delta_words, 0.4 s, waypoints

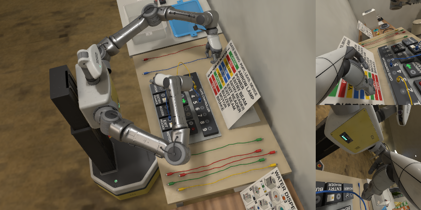R -158 1342 1022, -12 86 49, -91 -30 29, 17, tips 16 27 122, 17 74 123, 7 47 80, -11 43 71. L 126 1341 1172, -21 97 -12, -41 3 91, 17, tips 16 -27 122, 18 -74 124, 6 -47 80, -11 -43 71. Base. Camera 2399, -10 83 55, 99 13 0

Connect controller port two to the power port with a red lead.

R left 40 down 6 away 146 tipnear 15 cw 12 tipleft 11 close 1t500500500i500500500m500500500 L right 20 down 6 away 132 tipaway 5 cw 2 tipright 16 open 1t500500500i500500500m500500499r500499500 B500500500
